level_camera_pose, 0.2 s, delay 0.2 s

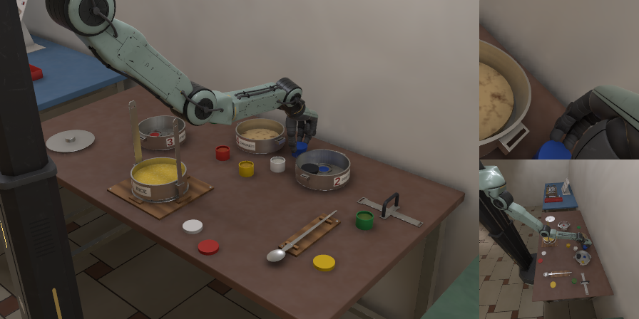R 174 955 1796, 0 100 -1, 52 0 85, 46, tips 19 22 148, 31 87 149, 8 88 149, -13 51 68. Base. Camera 999, -1 49 87, 100 2 0
R543739699500600499552500585046t500500500i500500500m500500500r500500500 B500500500

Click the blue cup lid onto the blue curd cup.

R543735699500600499552501585032t501514498i499494499m500494498
